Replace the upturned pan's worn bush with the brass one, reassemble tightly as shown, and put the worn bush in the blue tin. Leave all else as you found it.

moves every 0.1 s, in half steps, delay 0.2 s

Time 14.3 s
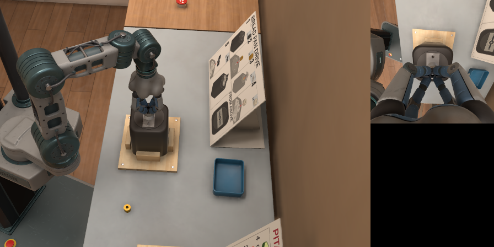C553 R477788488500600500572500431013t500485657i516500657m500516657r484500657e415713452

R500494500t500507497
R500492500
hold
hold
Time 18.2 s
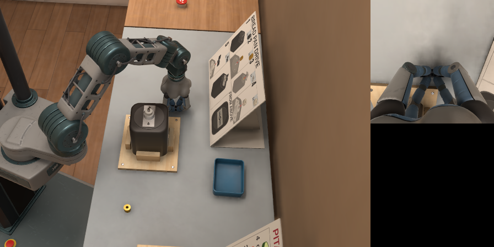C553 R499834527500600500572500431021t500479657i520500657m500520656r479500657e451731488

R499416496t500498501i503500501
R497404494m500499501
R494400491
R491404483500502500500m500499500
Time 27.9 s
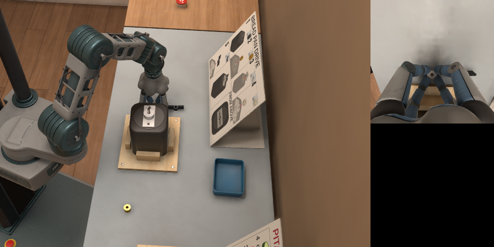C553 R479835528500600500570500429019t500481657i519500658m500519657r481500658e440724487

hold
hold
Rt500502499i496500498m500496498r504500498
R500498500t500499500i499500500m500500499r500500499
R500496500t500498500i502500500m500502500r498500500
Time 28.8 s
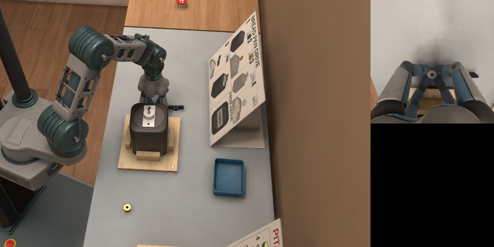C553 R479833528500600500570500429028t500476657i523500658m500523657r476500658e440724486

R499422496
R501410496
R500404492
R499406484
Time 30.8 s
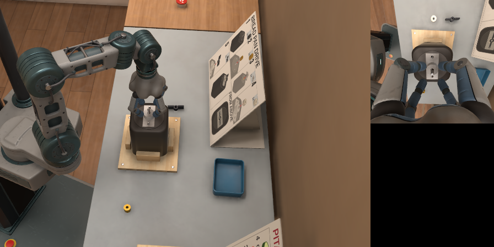C553 R477792488500600500570500429046t500468657i533500658m500533657r467500658e415713453

hold
hold
hold
Rt500504500i495500500m500495500r505500500
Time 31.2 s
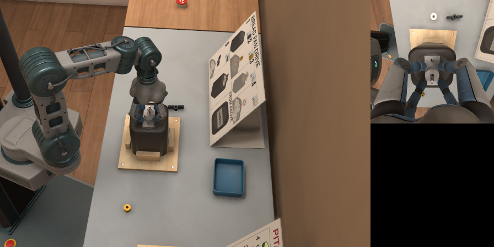C553 R477795488500600500570500429046t500468657i533500658m500533657r467500658e416714453

hold
Ri495500500r505500500
Rt500504500i494500500m500495500r505500500
Rt500504500i495500500m500495500r505500500
Rt500504500i495500500r505500500
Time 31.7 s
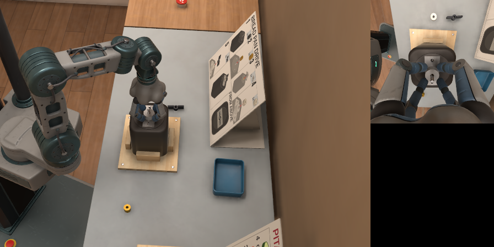C553 R477795488500600500570500429037t500472657i527500658m500528657r473500658e416714453

Rt500504500i494500500m500495500r506500500
Rt500502500i499500499m500499500r500500499
Rt500503499i493500497m500494498r507500497
Rt500506497i488500494m500488495r513500494
Rt500509495i483500492m500484492r517500492
hold
R500496498
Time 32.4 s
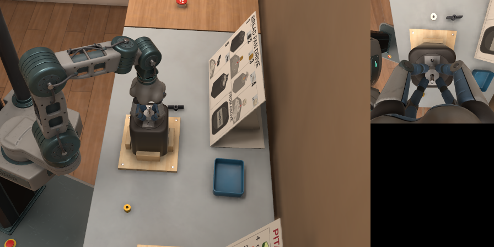C553 R477795488500600500570500429028t500476657i523500658m500524658r476500658e416714453

R500488498t500508497
R500474500
R500460502
R500452500
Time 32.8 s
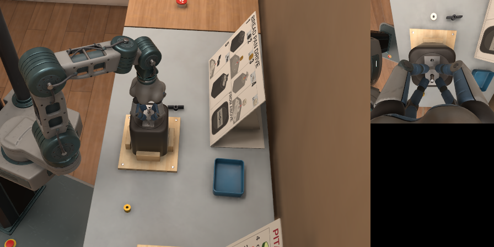C553 R477793488500600500570500429028t500476656i523500657m500523657r477500657e415713453

R500450498
R507458495
R522474490
R544492477
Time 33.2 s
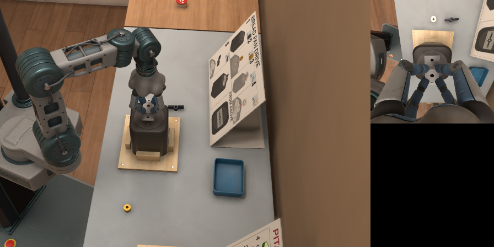C553 R477783488500600500570500429028t500476656i523500657m500523657r477500657e414713453

R567506465e548506507
R579516458
R585522457
R584528459
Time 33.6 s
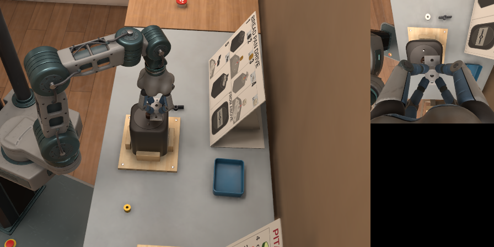C553 R490783481499600500570500429027t500476656i523500657m500523657r477500657e423715454

R580538460
R568548464
R555556471
R541566480
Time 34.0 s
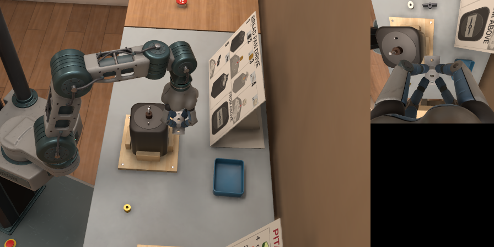C553 R507791472499600500570501429027t500476656i523500657m500523657r477500657e437719456

R528576486
R515586493
R508594498
R502598500
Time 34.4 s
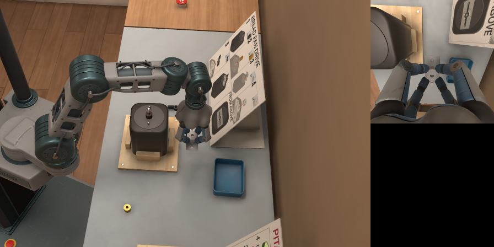C553 R513807469499600500570500429027t500476656i523500657m500523657r477500657e445723456

R498598500
R498586500
R498568502
R498546502e512518498
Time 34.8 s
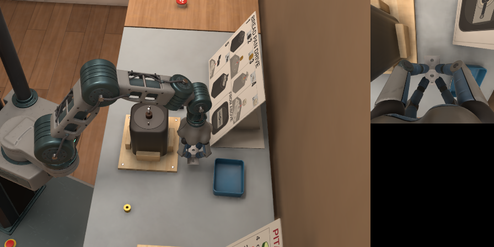C553 R514827469500600500570500429027t500476656i523500657m500523657r477500657e451728457

R498526500
R500512498
hold
hold
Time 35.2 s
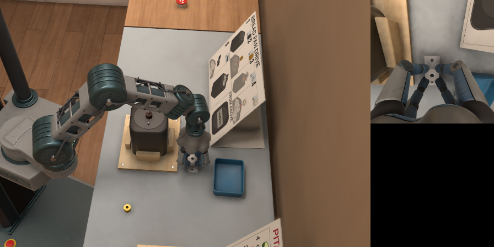C553 R514834469500600500570500429027t500476656i523500657m500523657r477500657e453731456

hold
Rt500504499i492500497m500493497r508500497
R500498500t500501500i499500500m500499500r499500500
Rt500498500i502500500m500502500r498500500
R500494500t500496500i504500500m500504500r496500500
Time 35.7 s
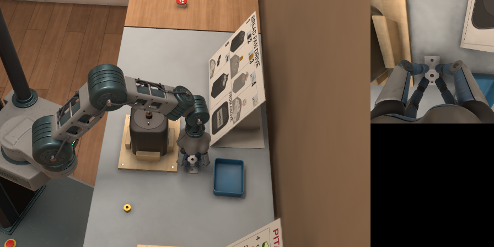C553 R514834469500600500570500429029t500476657i524500658m500524657r475500658e453731456

R500478500t500493500i508500500m500507500r493500500
R500458500t500493501i508500500m500507500
R498436500t500496500i505500500m500505500
R498418500t500499500
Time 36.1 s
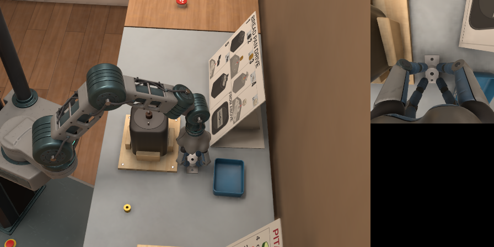C553 R514829469500600500570500429041t500469657i530500658m500530657r470500658e451729456

R500402500
R500396500
R496402501
R489412506
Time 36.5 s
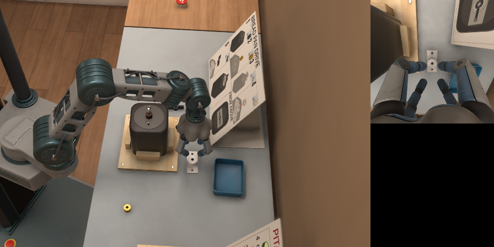C553 R513810469501600500570500429044t500468657i532500658m500532657r468500658e445724455

R478422512
R463432519
R446444529
R433454535
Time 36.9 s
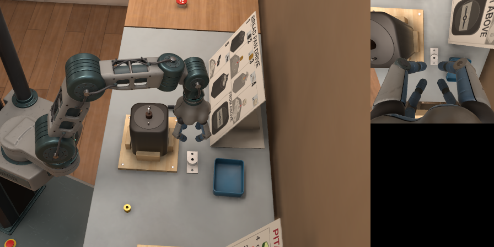C553 R509792471501600500570500429044t500468657i532500658m500532657r468500658e438719456

R420466540
R413476543
R409486546
R415492545
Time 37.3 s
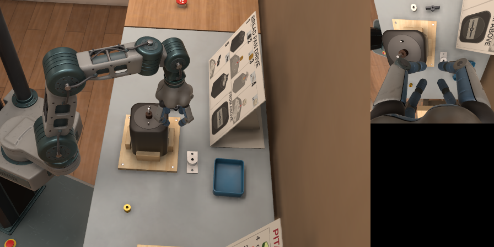C553 R493785480501600500570499429044t500468657i532500658m500532657r468500658e424715455

R432502536
R452514526
R476538513
R493556503e509502494
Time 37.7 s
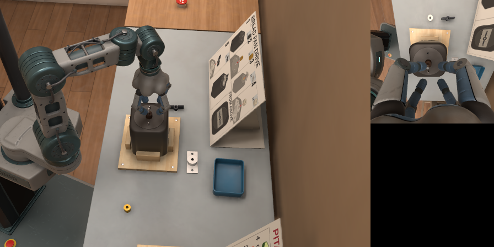C553 R478785487501600500570499429044t500468657i532500658m500532657r468500658e414713453

R500554500
R500540498
R498520500
R500506500
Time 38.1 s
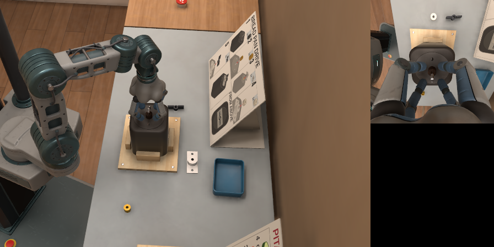C553 R477796488500600499570500429044t500468657i532500658m500532657r468500658e416714453

hold
hold
R500500500t500504500i494500500m500495500r506500500
hold
Rt500504500r506500500
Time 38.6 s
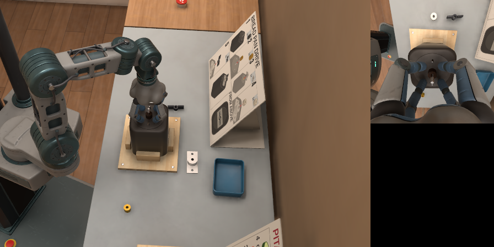C553 R477796488500600500570500429043t500469657i531500658m500531657r468500658e416714453

Rt500504500i494500499m500495500r506500499
Rt500504500i494500499m500495500r506500499
Rt500504500i495500500m500495500r506500500
Rt500504500i496500500m500495500r505500500
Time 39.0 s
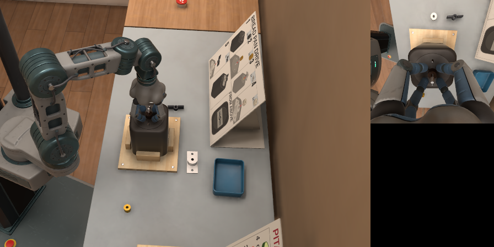C553 R477796488500600500570500429030t500475657i523500657m500524657r477500657e416714453

Rt500504500i496500500m500495500r504500500
Rt500504500i495500500m500495500r505500500
Rt500504500m500495500r505500500
Rt500504500i501500500m500495500r501500500
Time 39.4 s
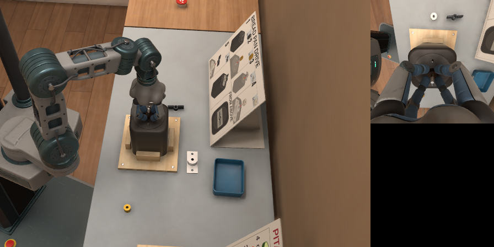C553 R477796488500600500570500429020t500480657i519500658m500519658r481500658e416714453

Rt500505501i501500500m500500499r499500500
Rt500501499i495500498m500496498r505500498
Rt500504497i490500496m500491495r511500495
Rt500506495i486500494m500485493r515500493
Rt500507496
R500498500m500487494
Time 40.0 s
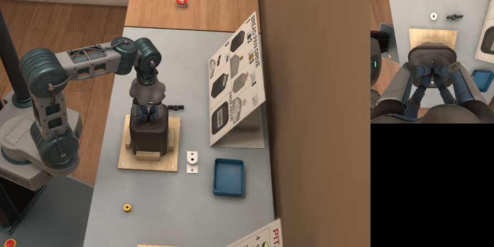C553 R477796488500600500570500429017t500482657i518500657m500518657r483500658e416714453

R500492500
R500482500
R500468500
R500456500
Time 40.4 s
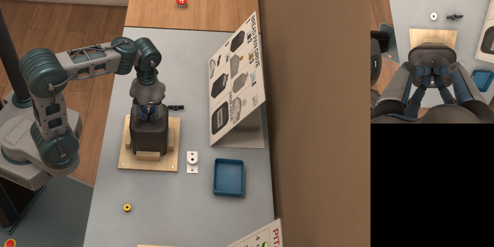C553 R477795488500600500570500429016t500482656i518500657m500518657r483500658e416714452

R500450500
R502452500
R513466493
R530482484
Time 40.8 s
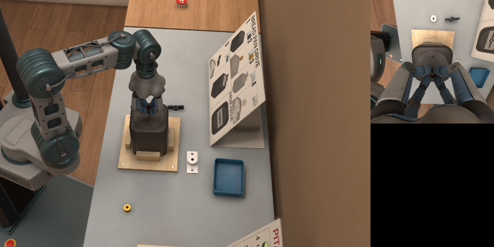C553 R477785488500600500570500429016t500482656i518500657m500518657r483500658e414713452

R552504472500494500500
R568522462500490500500
R579534456500486500500
R585540455500484500500
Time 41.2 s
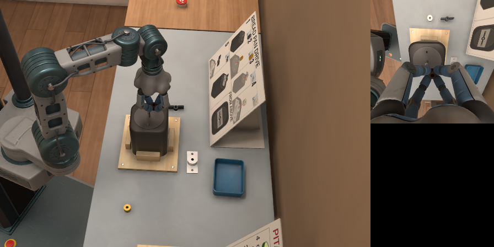C553 R487784482500600500573500431016t500482656i518500657m500518657r483500658e421714454

R587542455500482498500
R587544453500482498500
R587544453500482498500
R587544455500480498500
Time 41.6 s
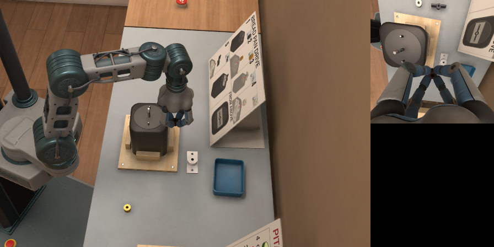C553 R505793473499600500581501441016t500482656i518500657m500518657r483500658e436719455

R587544455500480498500i487501494m499487494r513501494
R587544455500482498500i487501494m499487494r513501494
R587544455499484496500t500506498i487501494m499487494r513501494
R585546457499484496500i487501494m499487494r513501494
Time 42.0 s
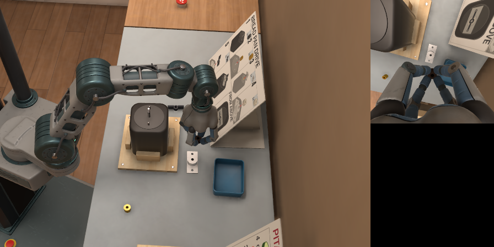C553 R521801464499600500587501451016t500482656i518500657m500518657r483500658e453728455

R578544460500488498500i487501494m498487494r513501494
R567542467500494498500i487501494m498487493r514501493
R546534477i487501494m498487493r514501493
R526522487i487501494m498487493r514501493
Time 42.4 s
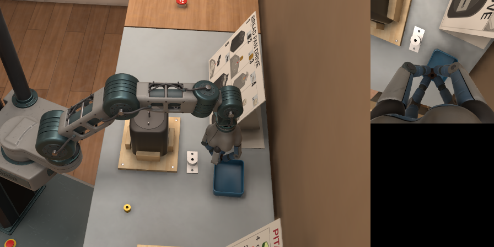C553 R538811454499600500592501460016t500482657i518500657m500518657r483500658e468742453

R511510496i487501494m498488494r513501494
Ri487501494m498488494r513501494
Ri487501494m498488494r513501494
Ri487501494m498487494r514501493
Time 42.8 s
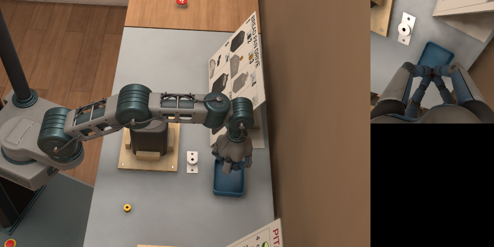C553 R543815452500600500592500460016t500482657i518500657m500518657r483500658e471746453

R500504500i487501494m498487494r514501493
R500528500i487501494m498487494r513501493
R500554500500498500500i487501494m498487494r513501494
R500570500i487501494m498487494r513501494
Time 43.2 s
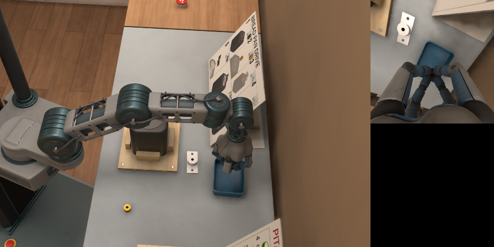C553 R543817452500600500592500460016t500482657i518500657m500518657r483500658e471746453

R500572500i487501494m498487494r513501494e509526492
R500554502i488501494m498487493r513501493
R500532500i488501494m498487493r514501493
R500516500i488501494m498487493r514501493
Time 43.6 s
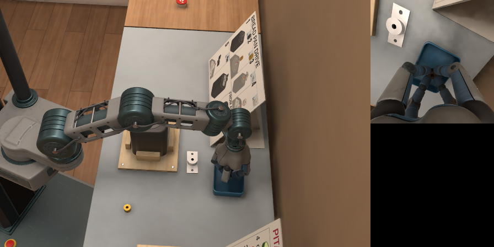C553 R543830452500600500592500461016t500482657i518500657m500518657r483500658e472751452

R500510500i488501494m498488494r513501494
Ri488501494m498488494r513501494
Ri488501494m498488494r513501494
Ri488501494m498488494r513501494
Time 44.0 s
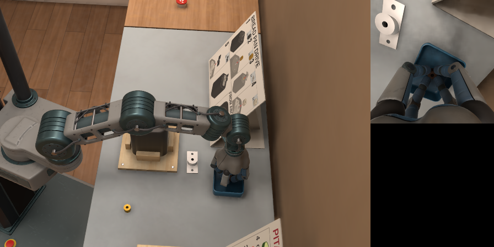C553 R543834452500600500592500461016t500482657i518500657m500518657r483500658e473752452

Ri488501494m498488494r513501494
Rt500504498i491501496m498491496r510501496
Rt500502500i497500499m499497499r503500499
R500498498t500499500i501500500m500501500r499500500
Rt500497500i503500500m500503500r497500500
R500494500t500495499i505500499m500505499r495500499
R500476500t500490500i509500499m500509499r490500499
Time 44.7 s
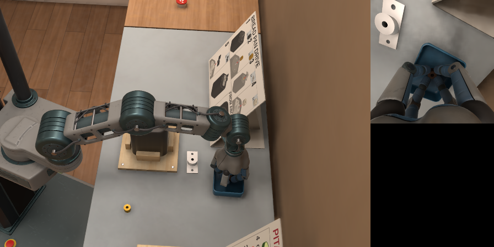C553 R543834452500600500592500461020t500481657i520500658m500520658r481500658e473752452

R500458500t500493501i507500500m500507500r492500500
R498450500t500496500r495500500
R496452499
R478462494500502500500
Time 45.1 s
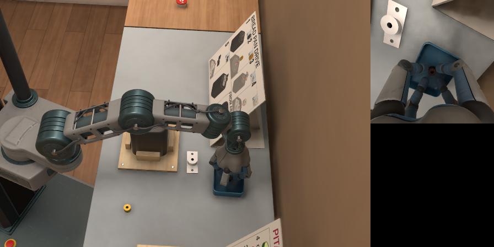C553 R543826452500600500592500461035t500472658i527500657m500527657r473500658e471749452

R454472484500504500500
R423478472500508500500
R402482466500512502500
R386486461500516502500
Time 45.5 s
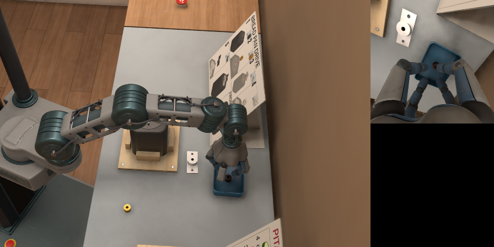C553 R536820450501600500591499459035t500473657i527500658m500527657r473500658e463738449

R380488458500520502500
R378488458500522502500
R378490458500522502500
R378492458500522502500
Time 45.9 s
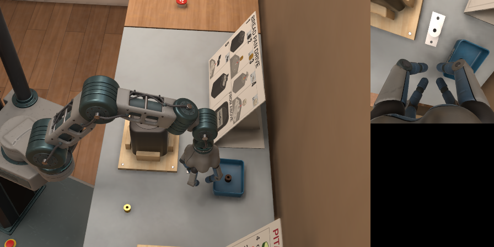C553 R512817441501600499585499448035t500473657i527500658m500527657r473500658e442724442

R378490458500522502500
R378490458502522502500e394474470
R380492458503518504500
R391496462501514504500
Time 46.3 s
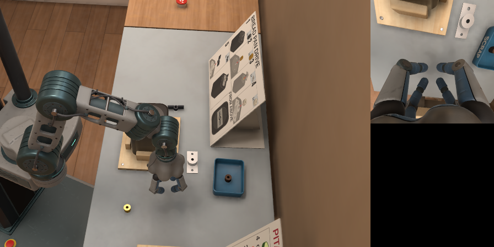C553 R483815432501600499574498433035t500473657i527500658m500527657r473500658e418716436

R408500469500508502500
R437506480500504502500
R462508485
R485506495
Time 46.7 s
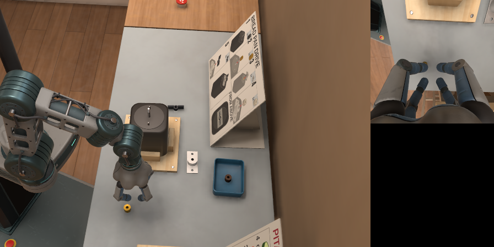C553 R464815425501600500570499428035t500473657i527500658m500527657r473500658e401714434

R496502499
hold
hold
hold
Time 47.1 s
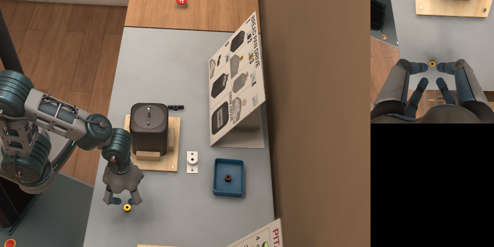C553 R461816424500600500570500428035t500473657i527500658m500527657r473500658e400714433

R500528498
R501556496
R501572496
R500572498
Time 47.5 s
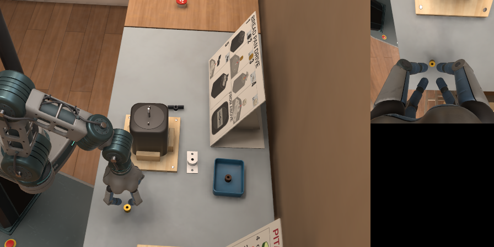C553 R461822424500600500570500428035t500473657i527500658m500527657r473500658e404714433

R500558500
R500538500
R500516500
R500504500
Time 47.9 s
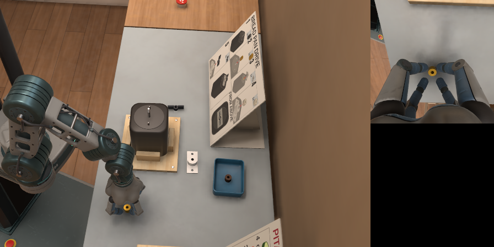C553 R462833424500600500570500428035t500473657i527500658m500527657r473500658e413716431

R500500500
hold
Rt500504501i495500500m500495500r505500500
hold
Rt500504500i495500500m500495500r505500500
